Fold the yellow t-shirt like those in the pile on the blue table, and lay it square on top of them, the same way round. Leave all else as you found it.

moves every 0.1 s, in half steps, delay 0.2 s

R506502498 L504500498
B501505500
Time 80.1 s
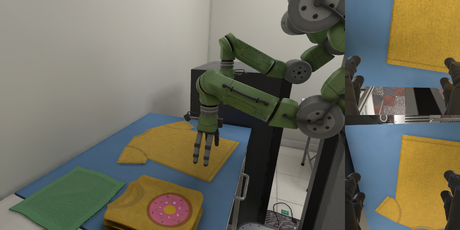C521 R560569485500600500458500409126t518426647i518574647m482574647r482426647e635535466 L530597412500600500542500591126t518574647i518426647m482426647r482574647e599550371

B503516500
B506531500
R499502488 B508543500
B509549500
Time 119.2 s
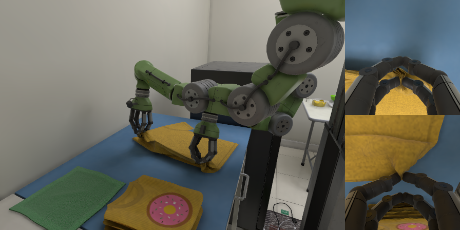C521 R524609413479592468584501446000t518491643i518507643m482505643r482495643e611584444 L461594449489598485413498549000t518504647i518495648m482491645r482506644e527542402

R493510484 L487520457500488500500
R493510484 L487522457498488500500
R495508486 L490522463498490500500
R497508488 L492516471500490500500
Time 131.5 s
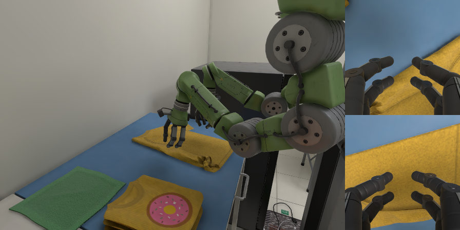C521 R538600481495600492568498427028t518478646i518522647m482522646r482478646e607566448 L498601433475597498466494594027t518522647i518478646m482478646r482522646e559566373

R471500550508510497500 L571524450496506498500
R473500548508510497500 L565532456498506500500
R473500546506512498500 L552540467498506500500
R473500546504512500500 L535556480
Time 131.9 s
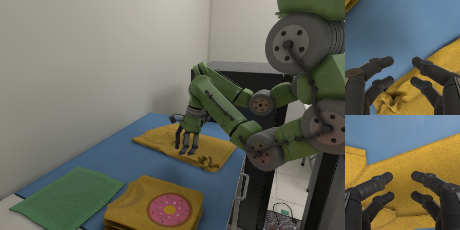C521 R531600493498600497562499421028t518478646i518522647m482522646r482478646e597565455 L511604423476597497471495596027t518522647i518478646m482478646r482522646e568569361

R475500547502510500500 L520562493
R486500529502506500500 L510544499
L504518500
hold
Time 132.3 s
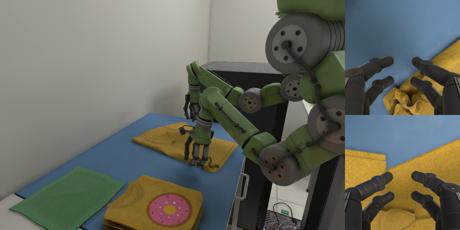C521 R525600503500600500555500417028t518478646i518522647m482522646r482478646e589564461 L518614418476597497473496596027t518522647i518478646m482478646r482522646e573573353

R506498494
hold
hold
R504500498 L504502500
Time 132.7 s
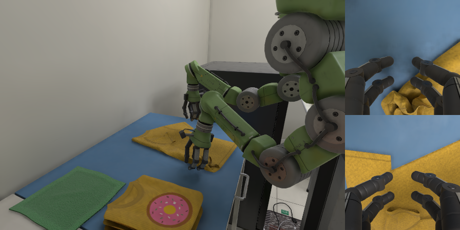C521 R524600505500600500554501416028t518478646i518522647m482522646r482478646e588564462 L518616418476597497473496596027t518522647i518478646m482478646r482522646e573574353

R504498498 L506502500
R504498498
hold
hold
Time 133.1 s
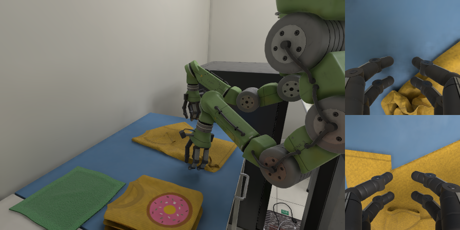C521 R524600505500600500555501416028t518478646i518522647m482522646r482478646e588564462 L518616419476597497473496596027t518522647i518478646m482478646r482522646e573574353

L512502499
L522500501
L528500502
L528500502498500500500
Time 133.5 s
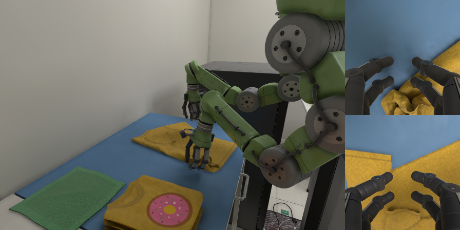C521 R524599505500600500555501416028t518478646i518522647m482522646r482478646e588564462 L519616419476597497473496596027t518522647i518478646m482478646r482522646e573574353

L526500502
L526502502
L528502502
L528502500
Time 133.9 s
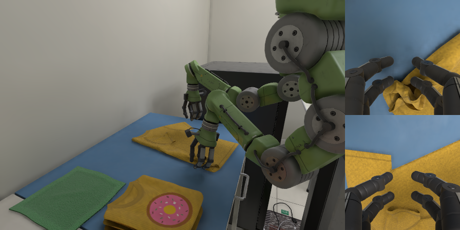C521 R524599505500600500555501416028t518478646i518522647m482522646r482478646e588564462 L524615419476597496473497596027t518522647i518478646m482478646r482522646e574573351

L526502502
L526504502
L528504502
L528504502
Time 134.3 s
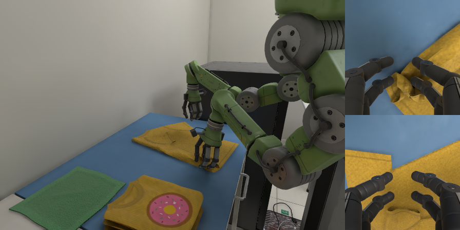C521 R524599505500600500555501416028t518478646i518522647m482522646r482478646e588564462 L529615420476597496473497596027t518522647i518478646m482478646r482522646e574573350

L526504502
L524504501
L518502499
L510502499
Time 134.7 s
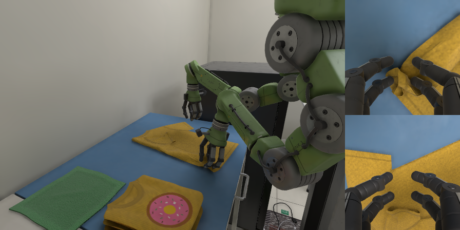C521 R524599505500600500555501416028t518478646i518522647m482522646r482478646e588564462 L534616421476597496473497596027t518522647i518478646m482478646r482522646e574573349

hold
hold
hold
L514502501
L524502501
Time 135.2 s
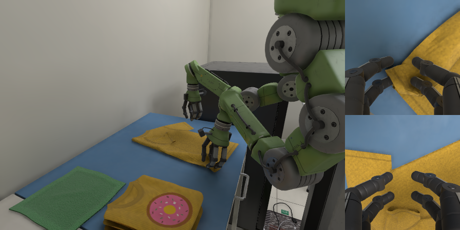C521 R524599505500600500555501416028t518478646i518522647m482522646r482478646e588564462 L535616421476597496473497596027t518522647i518478646m482478646r482522646e574573349

L530504502
L530504502
L530502504
L530502504
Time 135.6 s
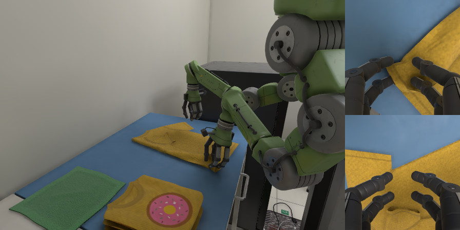C521 R524599505500600500555501416028t518478646i518522647m482522646r482478646e588564462 L539616421476597496473497596027t518522647i518478646m482478646r482522646e574573348

L532504502
L532504500
L532502500
L532502502
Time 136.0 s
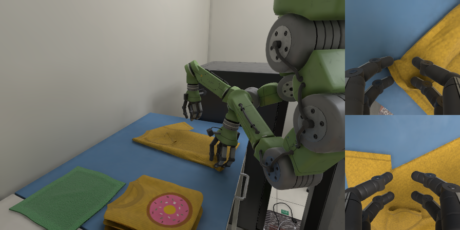C521 R524600505500600500555501416028t518478646i518522647m482522646r482478646e588564462 L544616422476597496473497596027t518522647i518478646m482478646r482522646e573573348

L528502504
L522502505
L518498507500494500500
L513494509500490500500t500501500i500499500m500499500r500501500
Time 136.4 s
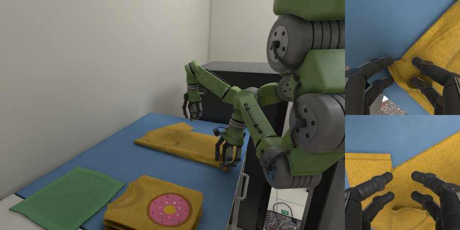C521 R524599505500600500555501416028t518478646i518522647m482522646r482478646e588564462 L550616423476597496473497596027t518522647i518478646m482478646r482522646e572573348

L511490509500490500500
L511486509500490500500
L511482509500490498500
L511476511502490500500
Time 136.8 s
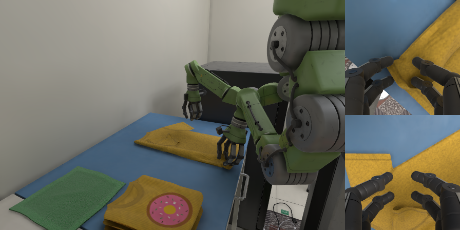C521 R524600505500600500555501416028t518478646i518522647m482522646r482478646e588564462 L552615425476597495468497595029t518523647i518478646m482478646r482523647e572572351

L509474509500490500500
L509470509500490500500
L509468509500488500500
L508468506500490500500
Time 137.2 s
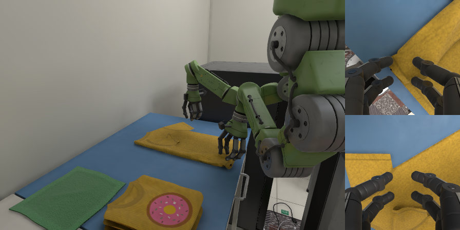C521 R524599505500600500555501416028t518478646i518522647m482522646r482478646e588564462 L554610427477597494461497592029t518523647i518477646m482477646r482523647e572570355

L506480502500494500500
hold
L504500498
hold
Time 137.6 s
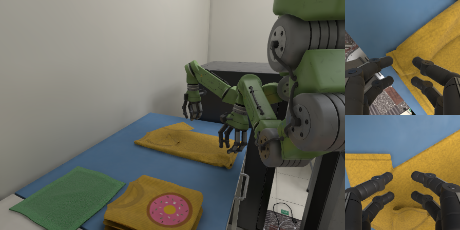C521 R524600505500600500555501416028t518478646i518522647m482522646r482478646e588564462 L555604429477597492455497589029t518523647i518477646m482477646r482523647e572565358

hold
R504500494 Le497488516
R502500492 Le497486512 B500498500
R499500488 B499495500
R497500486 B499493500
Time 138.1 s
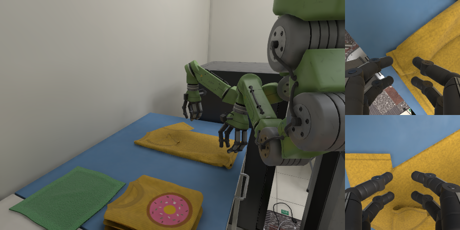C521 R524600505500600500554501416028t518478646i518522647m482522646r482478646e588564462 L555604429477597492455497589029t518523647i518477646m482477646r482523647e572564358

R497500486 B498492500
R495498484 B498490500
R491500479 B498489500
R490500475 B498487500
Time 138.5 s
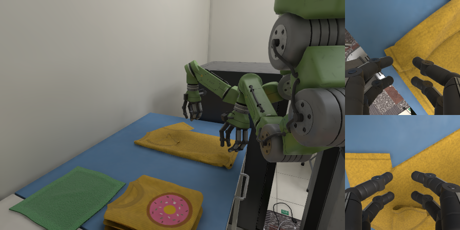C521 R524599504500600500554501416028t518478646i518522647m482522646r482478646e589564463 L557604431478597492455497589029t518523647i518477646m482477646r482523647e574563359

R490500473 B498486500
R490500471 B498485500
R488500471 B498485500
R486500471 B497484500
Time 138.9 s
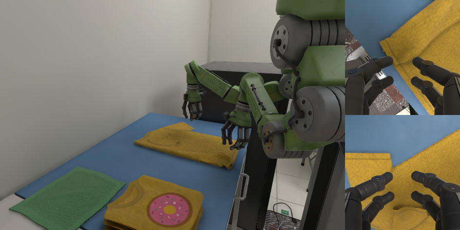C521 R524599504500600501555501416028t518478646i518522647m482522646r482478646e591564466 L560604436478597492455497589029t518523647i518477646m482477646r482523647e577563364

R486500469 B497484500
R486498467 B497483500
R488498469 B497483500
R488500469 B497483500
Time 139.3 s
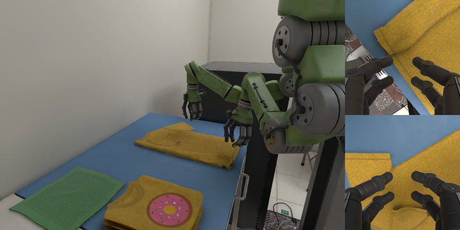C521 R524600504500600501555501416028t518478646i518522647m482522646r482478646e593564470 L564604442477597492455497589029t518523647i518477646m482477646r482523647e580563369

R488500471 B498484500
R488500471 B498485500
R488500473 B498486500
R490498475 B498487500
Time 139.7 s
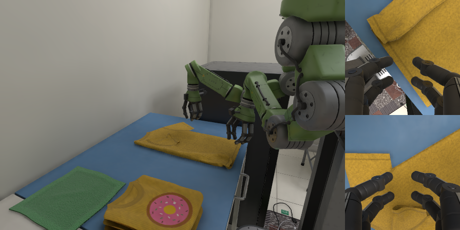C521 R524599504500600501554501416028t518478646i518522647m482522646r482478646e595564475 L568604447477597492455497589029t518523647i518477646m482477646r482523647e584563375

R493498478 B498488500
R495500480 B498490500
R495500484 B498492500
R497498486 B499493500
